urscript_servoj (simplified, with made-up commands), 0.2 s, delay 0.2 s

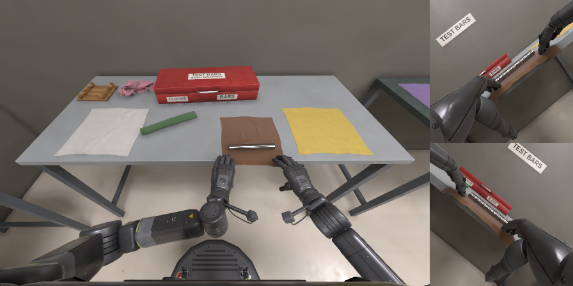R joints -25 40 -6 126 -7 -22 40, 387 -250 837, 57 12 -81, 79 17 58, 96, tips 16 -12 123, 21 105 124, 4 107 125, -13 107 121, -27 101 104. L joints 25 17 -78 113 -42 -74 74, 391 -55 839, 58 -13 -81, -79 16 -59, 96, tips 15 12 123, 21 -103 125, 4 -105 126, -13 -107 121, -28 -104 102. Torso joints 309. Base. Head 0 49. Camera 81 -1 1396, 64 0 -77, 0 -100 0
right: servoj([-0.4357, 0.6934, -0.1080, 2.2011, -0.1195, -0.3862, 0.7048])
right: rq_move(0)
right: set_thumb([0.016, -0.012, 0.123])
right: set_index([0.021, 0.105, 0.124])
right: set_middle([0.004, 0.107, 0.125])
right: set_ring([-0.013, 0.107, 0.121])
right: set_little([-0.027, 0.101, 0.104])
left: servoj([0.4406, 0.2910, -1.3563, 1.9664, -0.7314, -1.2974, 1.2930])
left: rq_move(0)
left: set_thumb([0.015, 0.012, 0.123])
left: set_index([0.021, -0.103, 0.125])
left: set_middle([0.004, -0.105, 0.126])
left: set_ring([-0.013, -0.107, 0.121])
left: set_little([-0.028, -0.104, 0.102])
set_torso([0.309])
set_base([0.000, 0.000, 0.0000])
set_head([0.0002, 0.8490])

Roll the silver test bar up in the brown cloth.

right: servoj([-0.4344, 0.6984, -0.1131, 2.1992, -0.1130, -0.3963, 0.7057])
right: rq_move(26)
right: set_index([0.020, 0.094, 0.127])
right: set_middle([0.004, 0.101, 0.126])
right: set_little([-0.028, 0.104, 0.102])
left: servoj([0.4388, 0.2910, -1.3568, 1.9632, -0.7155, -1.3007, 1.2869])
left: rq_move(27)
left: set_index([0.021, -0.092, 0.127])
left: set_middle([0.004, -0.103, 0.126])
set_base([0.000, 0.000, 0.0001])
